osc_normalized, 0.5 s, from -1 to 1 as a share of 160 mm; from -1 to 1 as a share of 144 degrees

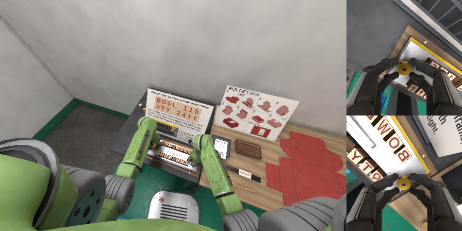R 356 -94 868, 0 0 -100, 68 -74 0, 22, tips 19 -19 147, 18 19 146, -18 19 146, -18 -19 147. L 413 182 867, 0 0 -100, 33 -94 0, 22, tips 19 19 146, 18 -19 147, -18 -19 147, -18 19 146. Base. Head 8 55. Camera 103 10 1674, 57 8 -82, 14 -99 0

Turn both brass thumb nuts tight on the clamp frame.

[0.000, 0.000, 0.000, 0.000, 0.000, 0.000, 0.95, 0.000, 0.058, -0.017, 0.000, -0.070, -0.022, 0.000, -0.071, -0.022, 0.000, 0.073, -0.025, 0.000, 0.000, 0.000, 0.000, 0.000, 0.000, 0.96, 0.000, -0.032, -0.007, 0.000, 0.041, -0.015, 0.000, 0.041, -0.015, 0.000, -0.044, -0.009, 0.000, 0.000, 0.000, 0.000, 0.000]
